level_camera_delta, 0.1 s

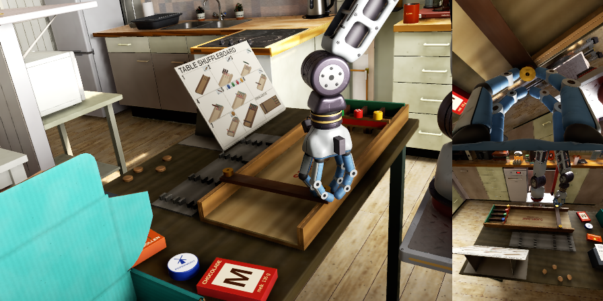R 160 459 805, 0 100 0, 94 0 35, 22, tips 18 -19 147, 18 20 147, -18 10 144, -18 -8 144. Base. Camera 543, -5 39 92, 99 12 0

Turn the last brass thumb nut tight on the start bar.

R500501500500497500501t500499500i500500499m500500500r500500500 B500500500
